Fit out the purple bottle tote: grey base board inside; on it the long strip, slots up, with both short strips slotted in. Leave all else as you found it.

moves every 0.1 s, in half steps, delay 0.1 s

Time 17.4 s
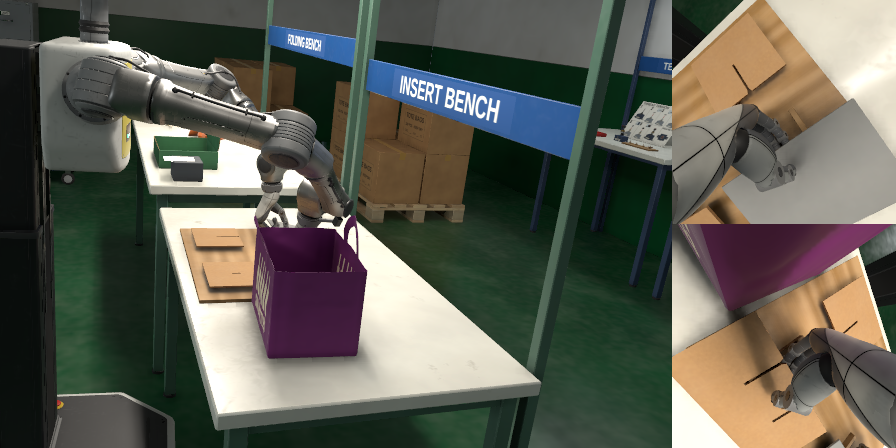C518 R498665667538574555432563462027t515529634i525572635m506573636r489543571e477564583 L469665740561577520572436525023t516467633i525428635m506428634r489457570e406558774

Ri501502500 Lt500499500m500501500
Rt500503500i501500500m500498500 Lt500493499i500503499m500503499r500499498
Rt501506500i501496501m500494500 Lt500499501i500503500m500503500r500500501
Ri501497501 Lt500499501i500504500m500504501
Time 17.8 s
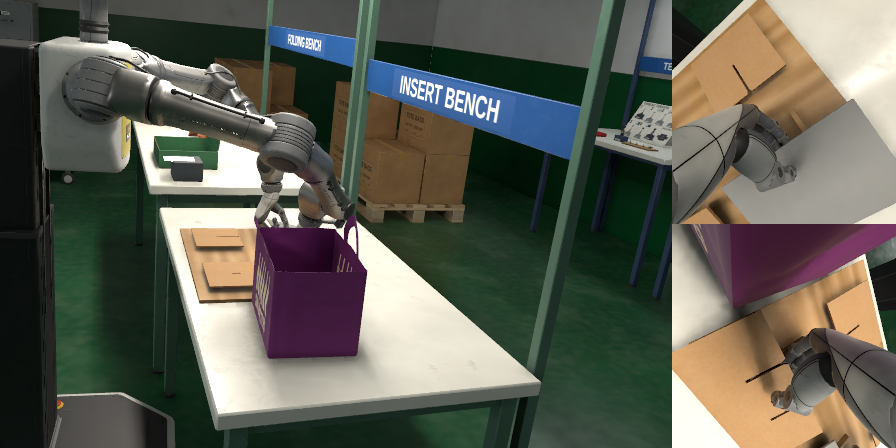C518 R498665667537573557433563461024t515531634i525570635m506572636r489543571e477564582 L469665740561577520573436525019t516465633i525429635m506430634r489456570e406558774

Rt501505500i500496500m500494500 Lt500499501i500503501m500503501
Rt501505500i500494500m500494500 Lt501496500i500505500m500505500
Rt501505500i500494500m500494500 Lt501496500i500505500m500505500
Rt501505500i500494500m500494500 Lt501496500i500506500m500505500
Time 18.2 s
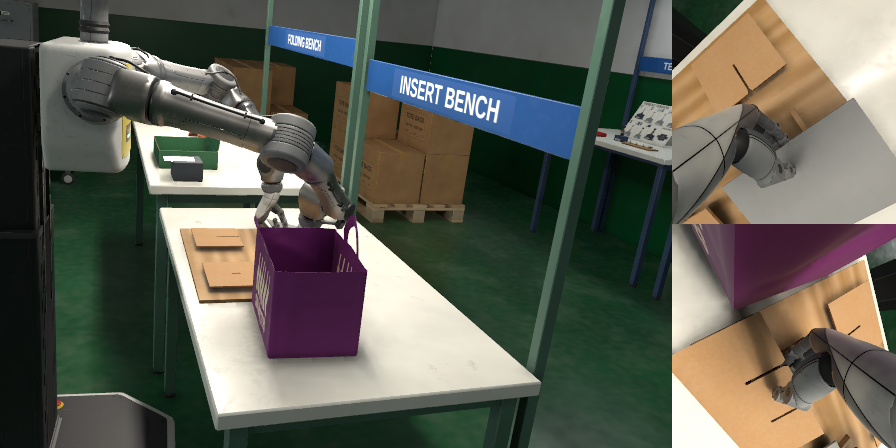C518 R498665666537573557433563461010t516538634i526564636m506563636r489543571e477564582 L469665740561577520573436525013t516463634i525434636m506435635r489457572e406558774

Rt501505500i500493499m500494499 Lt501496500i500505500m500505500
Rt500500499i500499499m500494499 Lt501496500i500506500m500505500
Rt501509497i499496498m500497498r500500499 Lt500501500i500501500m500505500
Rt502518494i498494498m500495497r500500497 Lt500498499i500503499
